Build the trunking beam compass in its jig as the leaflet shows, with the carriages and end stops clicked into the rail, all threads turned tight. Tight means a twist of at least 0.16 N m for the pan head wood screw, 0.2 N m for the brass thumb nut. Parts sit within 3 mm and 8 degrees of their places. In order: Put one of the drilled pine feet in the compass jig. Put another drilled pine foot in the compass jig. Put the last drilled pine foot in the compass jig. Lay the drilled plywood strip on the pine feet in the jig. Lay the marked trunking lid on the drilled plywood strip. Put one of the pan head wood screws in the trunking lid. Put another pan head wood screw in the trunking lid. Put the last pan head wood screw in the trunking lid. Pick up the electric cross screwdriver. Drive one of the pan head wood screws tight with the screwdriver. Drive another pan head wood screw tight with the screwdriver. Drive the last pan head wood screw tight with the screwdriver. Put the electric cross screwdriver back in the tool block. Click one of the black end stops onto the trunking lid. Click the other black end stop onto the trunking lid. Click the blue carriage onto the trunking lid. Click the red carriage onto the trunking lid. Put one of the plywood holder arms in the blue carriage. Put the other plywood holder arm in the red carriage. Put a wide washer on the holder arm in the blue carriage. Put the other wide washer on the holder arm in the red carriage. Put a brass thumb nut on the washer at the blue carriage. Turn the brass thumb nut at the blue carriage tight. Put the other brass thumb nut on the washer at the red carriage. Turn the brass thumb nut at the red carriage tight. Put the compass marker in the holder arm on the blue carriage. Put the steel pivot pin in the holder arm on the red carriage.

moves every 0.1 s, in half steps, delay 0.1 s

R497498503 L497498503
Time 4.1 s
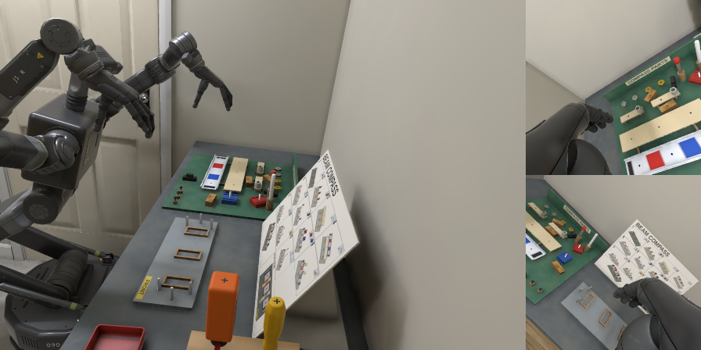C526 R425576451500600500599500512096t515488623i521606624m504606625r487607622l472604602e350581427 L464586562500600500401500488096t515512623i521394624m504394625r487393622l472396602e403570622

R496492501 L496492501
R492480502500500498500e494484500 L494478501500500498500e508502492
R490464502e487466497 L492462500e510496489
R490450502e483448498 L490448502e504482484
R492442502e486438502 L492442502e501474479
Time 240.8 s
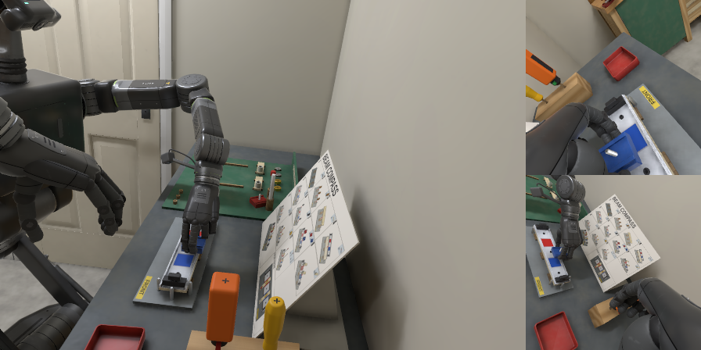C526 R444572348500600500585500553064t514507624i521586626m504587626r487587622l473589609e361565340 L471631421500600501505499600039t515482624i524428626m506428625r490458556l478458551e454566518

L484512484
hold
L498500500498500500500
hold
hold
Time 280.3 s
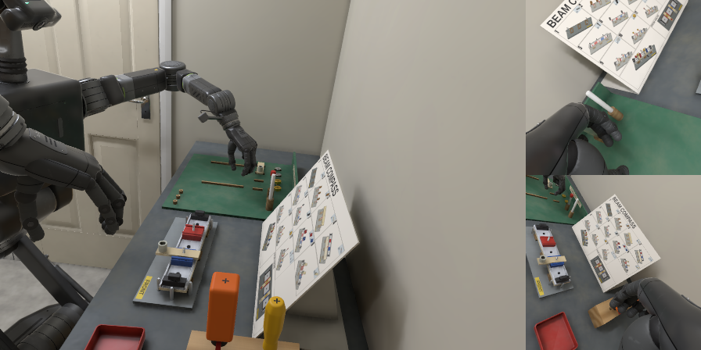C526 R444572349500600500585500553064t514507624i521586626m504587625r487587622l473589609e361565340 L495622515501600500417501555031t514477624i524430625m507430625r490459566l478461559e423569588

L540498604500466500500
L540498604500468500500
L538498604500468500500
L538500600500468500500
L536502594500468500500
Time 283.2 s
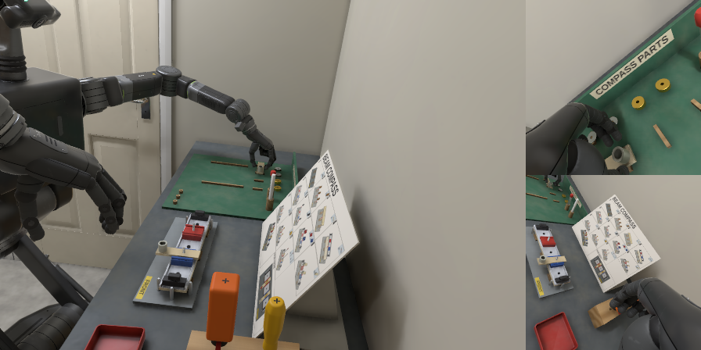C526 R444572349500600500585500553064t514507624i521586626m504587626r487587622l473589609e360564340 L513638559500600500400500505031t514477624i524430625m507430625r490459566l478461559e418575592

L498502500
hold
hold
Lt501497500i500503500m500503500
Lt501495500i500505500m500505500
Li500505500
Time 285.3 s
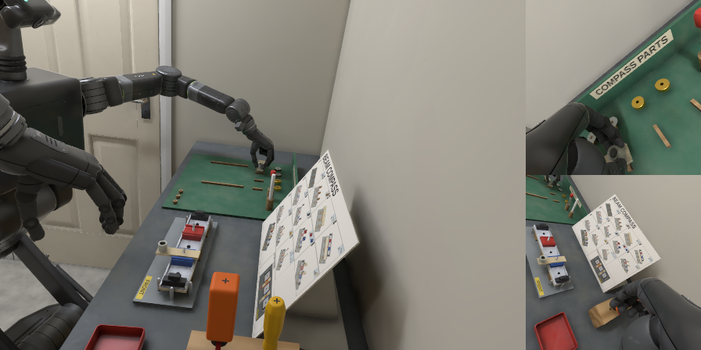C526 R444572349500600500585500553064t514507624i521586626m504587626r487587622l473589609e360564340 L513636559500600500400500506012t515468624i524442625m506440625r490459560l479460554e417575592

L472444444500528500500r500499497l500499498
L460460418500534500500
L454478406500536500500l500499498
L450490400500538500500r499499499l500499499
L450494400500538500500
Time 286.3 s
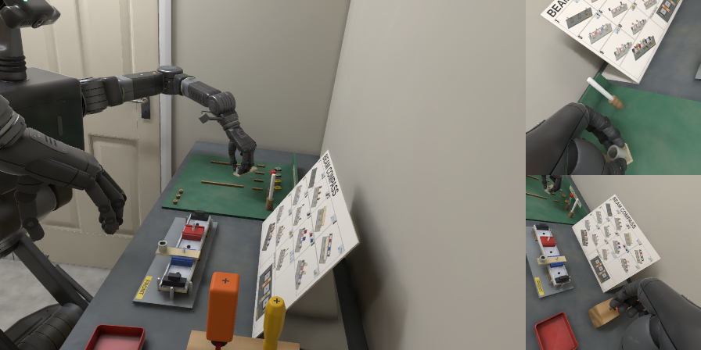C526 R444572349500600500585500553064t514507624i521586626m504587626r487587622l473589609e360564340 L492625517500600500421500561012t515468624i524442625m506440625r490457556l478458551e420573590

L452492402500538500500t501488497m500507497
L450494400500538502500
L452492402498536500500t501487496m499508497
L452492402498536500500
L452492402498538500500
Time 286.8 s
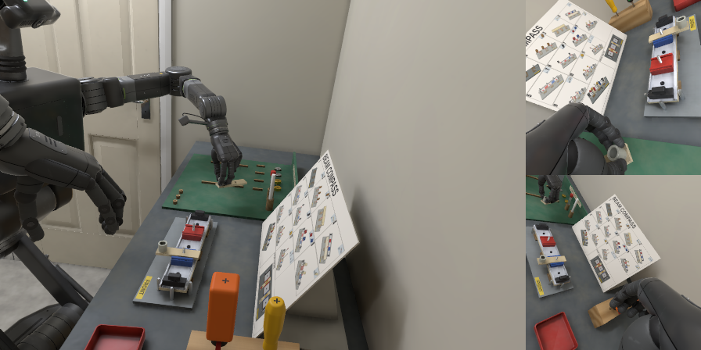C526 R444572348500600500585500553064t514507624i521586626m504587626r487587622l473589609e360564340 L480624491501600500446500584012t515468624i524442625m506440626r490457556l478458551e430572582

L452492402500538500500
L452492402500538500500
L450492404500536500500
L452494404498536500500
L452492406498536500500
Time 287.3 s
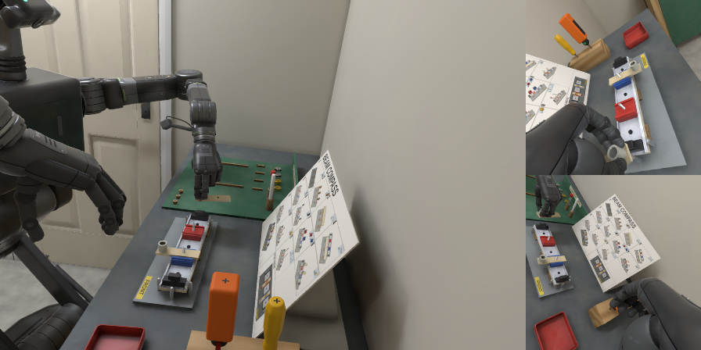C526 R444572348500600500585500553064t514507624i521586626m504587626r487587622l473589609e360564340 L468622466500600501476499597011t515467624i524442625m506440626r490457556l478458551e442570567

L454494410498536500500
L460496420500532500500
L468500436500524500500
L476504456498516500500e508432450
L484510476498508500500e500430466
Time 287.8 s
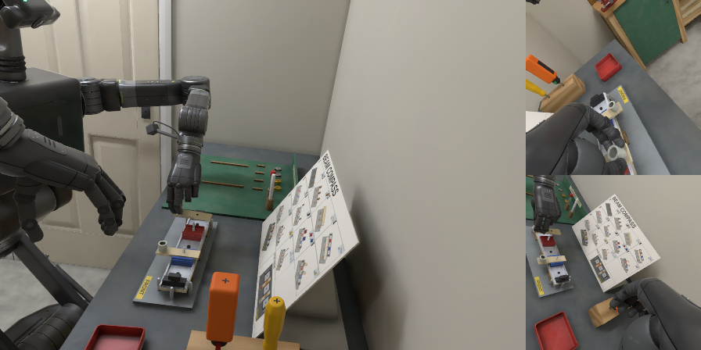C526 R444572348500600500585500553064t514507624i521586626m504587626r487587622l473589609e360565340 L457623444500600500505500600011t515467624i524442625m506440626r490457556l478458551e451567545

L496504492
Lt501486495i498507497m500509496
hold
Lt501486496
L500498502i499506498
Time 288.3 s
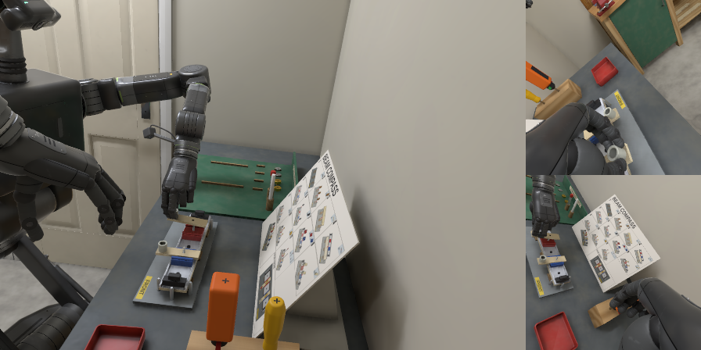C526 R444572348500600500585500553064t514507624i521586626m504587625r487587622l473589609e361565340 L456624443500600500505500600011t515468624i523442625m506440626r490457556l478458551e451563543

Lt501488497i499505499m500507497
hold
hold
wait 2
L500500504
L500500506
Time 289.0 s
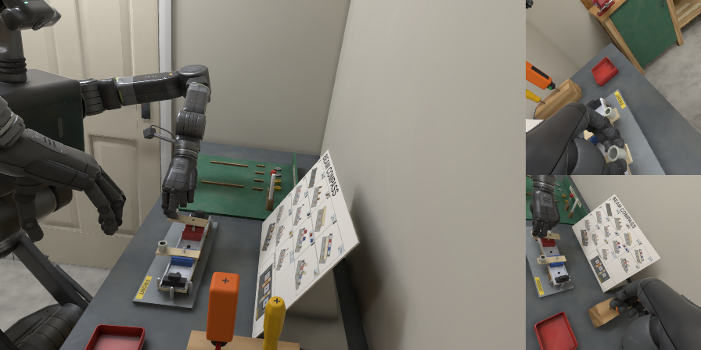C526 R444572348500600500585500553064t514507624i521586626m504587626r487587622l473589609e361565340 L456624442500600500505500600012t515468624i524442625m507440626r490457556l478458551e451563543

hold
hold
hold
hold
L498502502502494496500
L498506504502488492500
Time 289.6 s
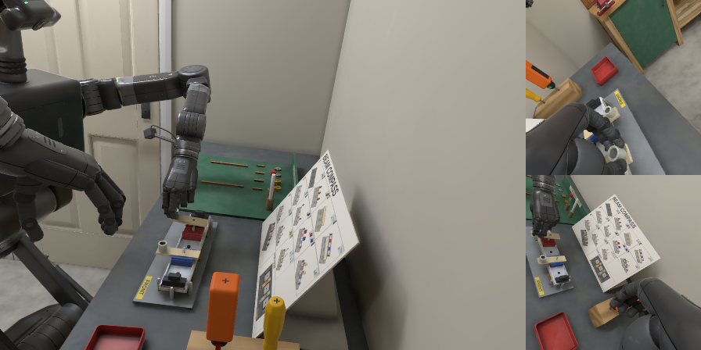C526 R444572348500600500585500553064t514507624i521586626m504587626r487587622l473589609e361565340 L456624443500600500505500600012t515468624i524442625m507440626r490457556l478458551e451563543

L496506504
L498506504
hold
L498504502
hold
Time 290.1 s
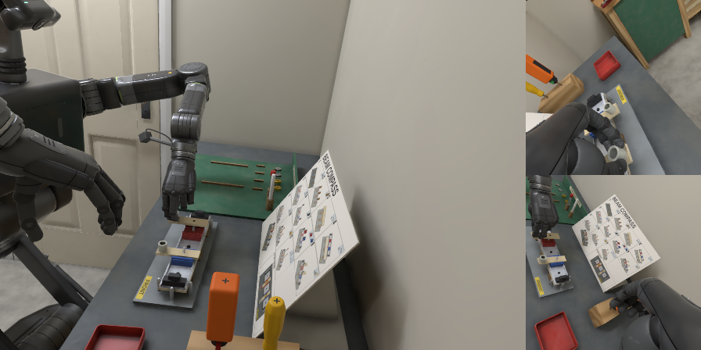C526 R444572348500600500585500553064t514507624i521586626m504587625r487587622l473589609e361565340 L456626443504600501500499600012t515468624i524442625m507440625r490457556l478458551e451561543

L496502502
hold
L498500500
L502500500
L504500502
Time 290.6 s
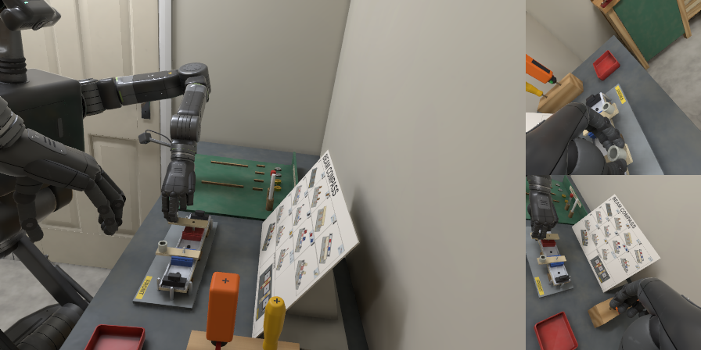C526 R444572348500600500585500553064t514507624i521586626m504587626r487587622l473589609e361565340 L456626443504600501500499600012t515468624i524442625m507440626r490457556l478458551e451561543

L502498506
L500498508
L498500506
L496500504
L496500502
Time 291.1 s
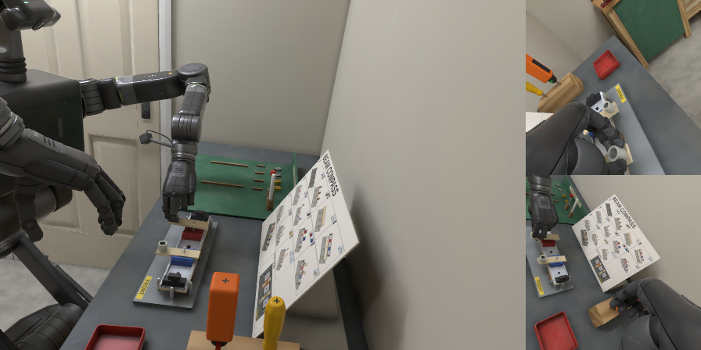C526 R444572348500600500585500553064t514507624i521586626m504587626r487587622l473589609e361565340 L456627443504600501500499600012t515468624i524442626m507440626r490457556l478458551e451562543

L496500500
L496504500504500500500
L500508500506500500500
L500508500510500500500
L500510500514500498500
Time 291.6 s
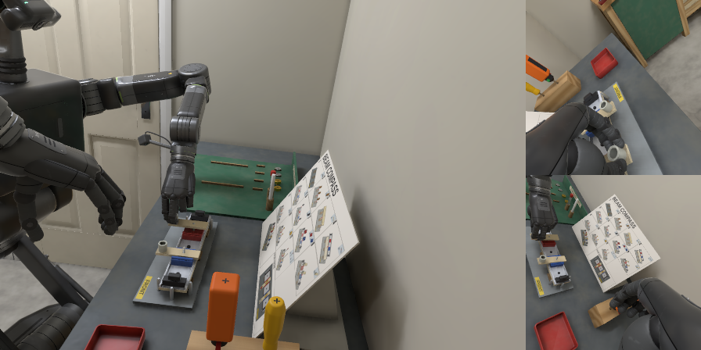C526 R444572348500600500585500553064t514507624i521586626m504587626r487587622l473589609e361565340 L456628443504600503500497600012t515468624i524442625m507440626r490457556l478458551e451562542

L500508500
L498508500
L498506502
L498502500
L500500502496500500500e502500502
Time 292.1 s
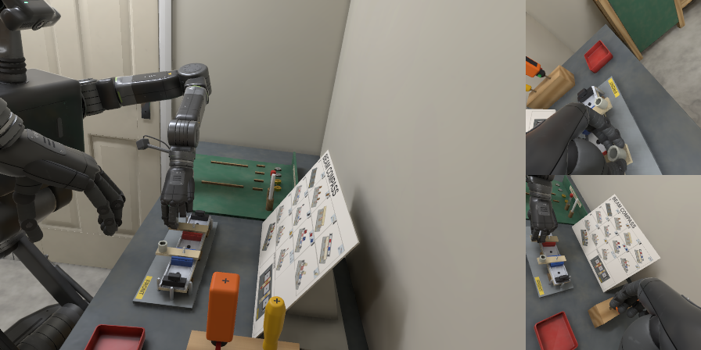C526 R444572348500600500585500553064t514507624i521586626m504587626r487587622l473589609e361565340 L456631443504599510500490600012t515468624i524442625m507440626r490457556l478458551e452561538

L500500504490500502500e498504516
L500502508486498502500
L498502508488500500500t501486496i499506498m499508497
L500502506t502484495i499507497
L500502504498500500500t502483494i499508497m499509496
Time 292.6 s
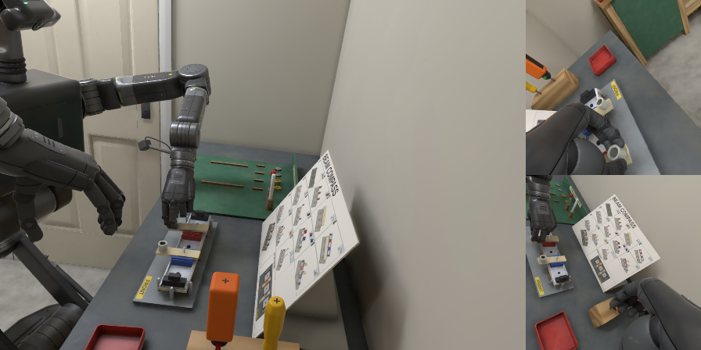C526 R444572348500600500585500553064t514507624i521586626m504587626r487587622l473589609e361565340 L456631443504600502500498600012t515468624i524442626m506440625r490457556l478458551e451563542

Li498508497
Lt501484495
Lt501485495
L500492502
L500480502
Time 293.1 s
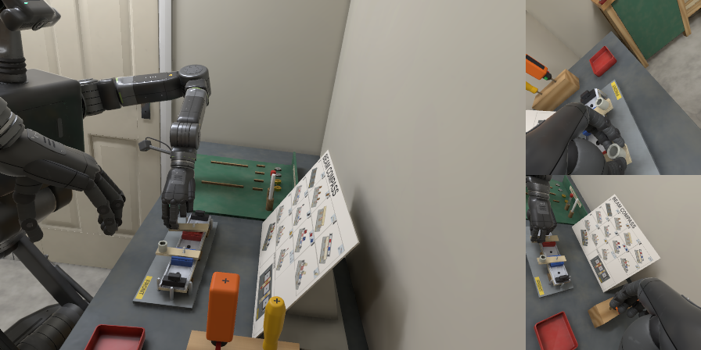C526 R444572348500600500585500553064t514507624i521586626m504587626r487587622l473589609e361565340 L456632443504600501500499600010t515466624i524442626m505440625r490457556l478458551e451563542

L500470502t500487496i498508497
L498466502
L498472502
L498484502m500508497
hold
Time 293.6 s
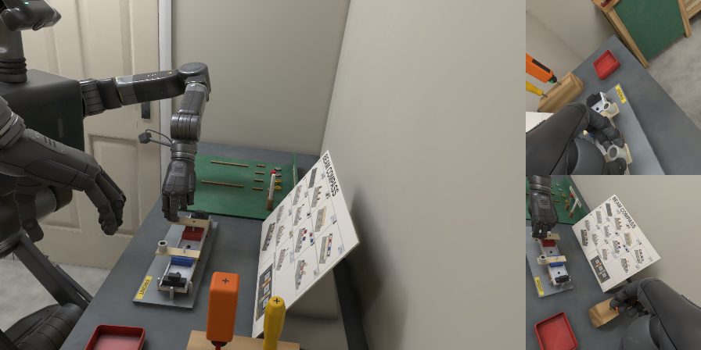C526 R444572348500600500585500553064t514507624i521586626m504587626r487587622l473589609e361565340 L456626443504600501500499600011t515467624i524442625m505440625r490457556l478458551e451561543

hold
hold
hold
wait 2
L498496504496498500500
L498494504492496502500
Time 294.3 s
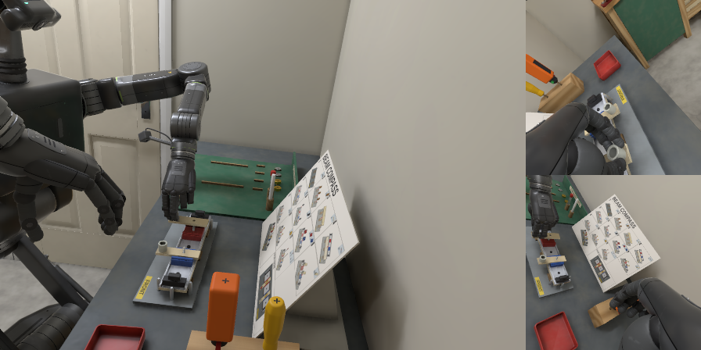C526 R444572348500600500585500553064t514507624i521586626m504587626r487587622l473589609e361565340 L456625443504600501500499600011t514467624i523442625m505440626r490457556l478458551e451561543

L498496504492494504500
L500500504
L500504502498498500500
L500504502
L498502502
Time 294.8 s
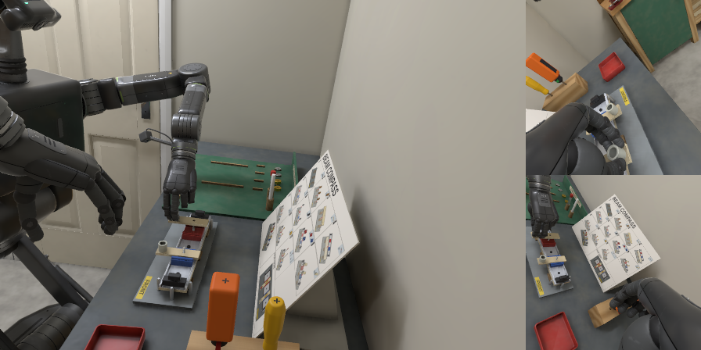C526 R444572348500600500585500553064t514507624i521586626m504587625r487587622l473589609e361565340 L456626443502600497496503600011t514467624i523442625m505440626r490457556l478458551e450562545

L496500504
L496500502
L498500500
L500500500
L502500502
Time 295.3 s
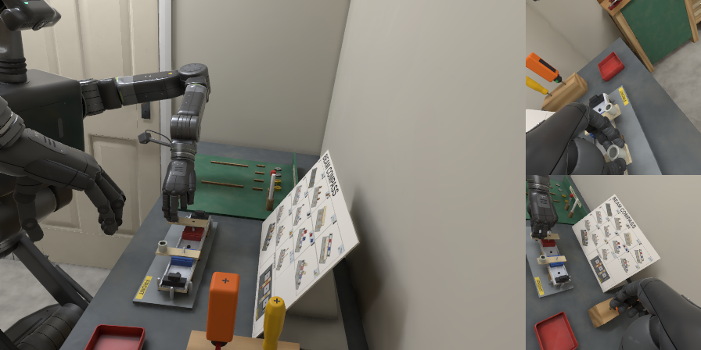C526 R444572348500600500585500553064t514507624i521586626m504587626r487587622l473589609e361565340 L456626443502600497496503600011t514467624i523442625m505440626r490457556l478458551e450562545

L504500504
L502500506
hold
L496500506t502485495m500510495
Lt501489497i499506498m501508496
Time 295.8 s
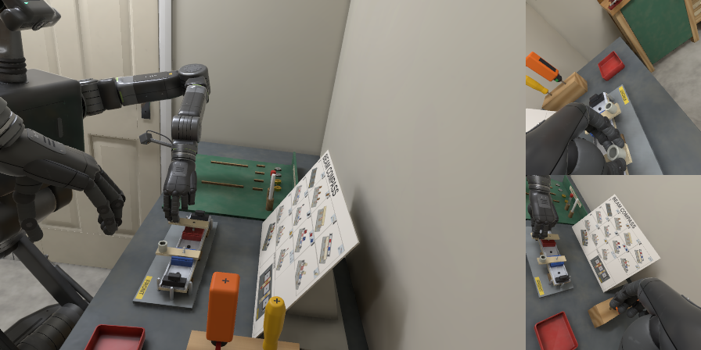C526 R444572348500600500585500553064t514507624i521586626m504587625r487587622l473589609e361565340 L456627443502600497496503600011t514467624i523442625m505440626r490457556l478458551e450563545

L494500502
L496500500m500507497
L498504498504500500500
L500508498508500500500
L500510500512500500500t502487496m500508497
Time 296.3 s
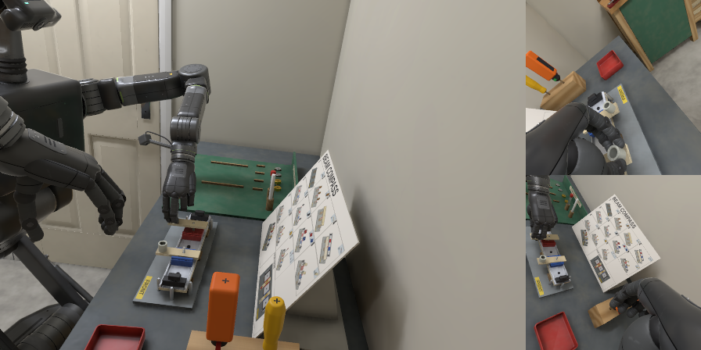C526 R444572348500600500585500553064t514507624i521586626m504587626r487587622l473589609e361565340 L456628443502600500496500600011t514468624i524442625m506440625r490457556l478458551e451562543

L500508500512500500500e502484476
L498508500t502486496e502488480
L498506500m500508496e502500494
L498504500
L500502502498500500500
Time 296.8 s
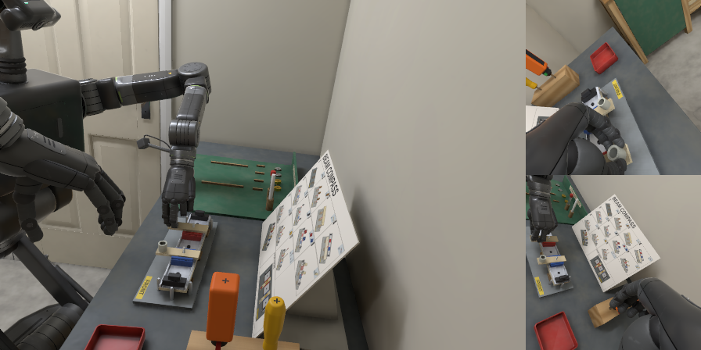C526 R444572348500600500585500553064t514507624i521586626m504587626r487587622l473589609e361565340 L456630443502600505496495600011t515468624i524442625m506440625r490457556l478458551e451561540

L500500502492500500500i498507498
L498500506488500500500t501485495
L498502508488500500500
L498502508490500500500i499507497
hold
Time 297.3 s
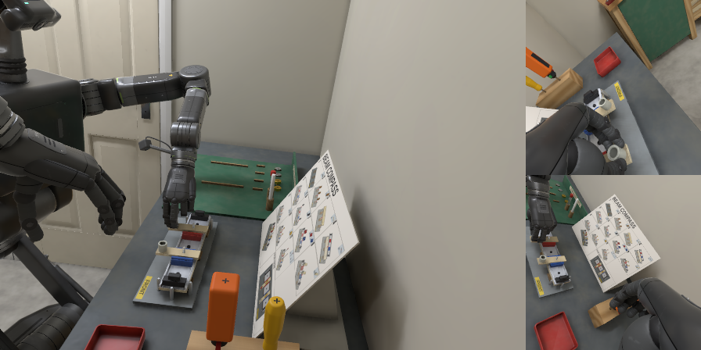C526 R444572348500600500585500553064t514507624i521586626m504587626r487587622l473589609e361565340 L456631443502600497496503600011t515467624i524442625m506440625r490457556l478458551e451564544

hold
hold
hold
L500500502t501487496i498506498
Lt500495499i499503500m500503499
Lt500501500i500499500m500499500
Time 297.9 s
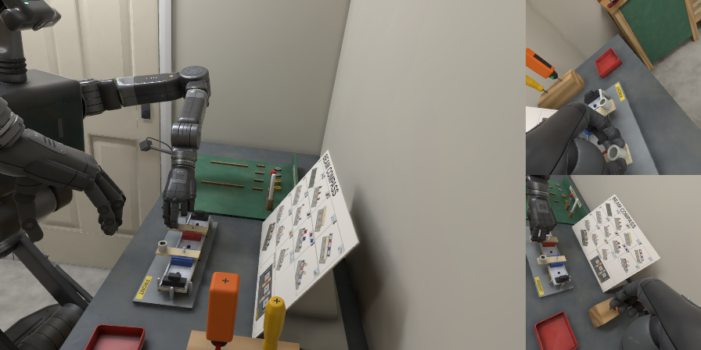C526 R444572348500600500585500553064t514507624i521586626m504587625r487587622l473589609e361565340 L456631443502600497496503600011t515467624i524442625m506440625r490457556l478458551e451564545

L498498502t500501500m500499500
L498496502t500501500i500498500m500498500
L498494502t500502500i500498500m500498500
L498486502t500504500i500495500m500495500r500500501
L498478504t500506500i500492500m500494500r500503503l500500503
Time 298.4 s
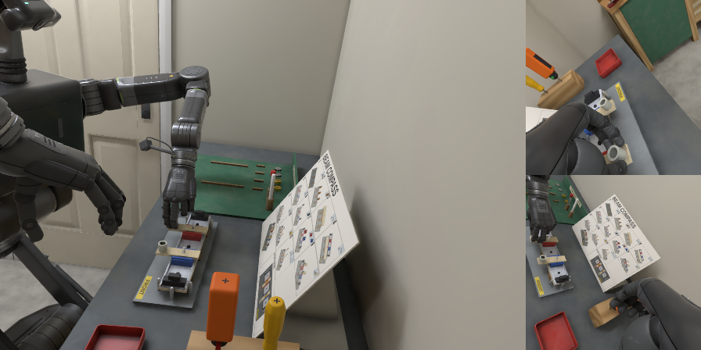C526 R444572348500600500585500553064t514507624i521586626m504587626r487587622l473589609e361565340 L456631443502600497496503600017t514470625i524440625m506437626r490457556l478458551e451564544

L498472504t500504500r500502506l500501504
L498474502r500501504l501502506
L498482502r500500503l500501503
L500492502t501500500r500500502
Lr500500502l500500502
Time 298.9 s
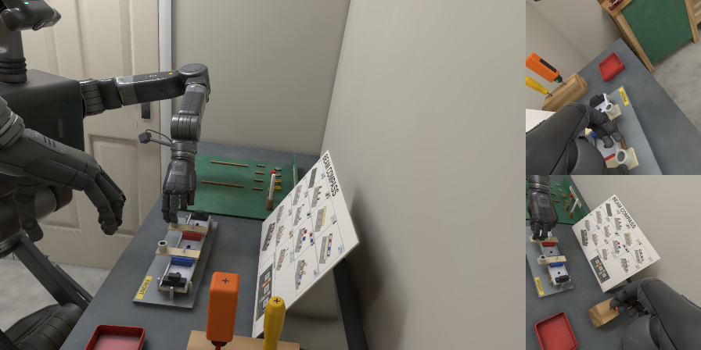C526 R444572348500600500585500553064t514507624i521586626m504587626r487587622l473589609e361565340 L456626443502600497496503600028t514475624i524432626m506431626r490459562l478460557e450562545

Lr500500502
Lr500500502
Lt500501500i499498500m500501499
Lt499509502i498489502m499509494
Lt500522502i497475502m499519478r500500501
Lt500531499i494470499m499523460
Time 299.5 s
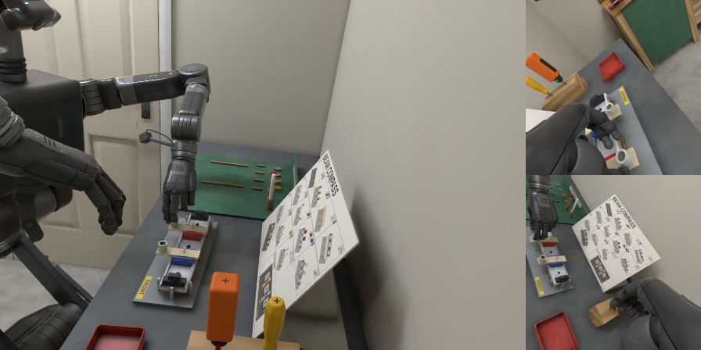C526 R444572348500600500585500553064t514507624i521586626m504587626r487587622l473589609e361565340 L456626443502600497496503600034t515480626i523425627m506437622r490460564l478460558e450562545

Lt501528497i493475496m500515459r500500501l501501501
Li495486496m500506475r500500501
Lt500508498i497494498m501500489
Lm501500495
hold
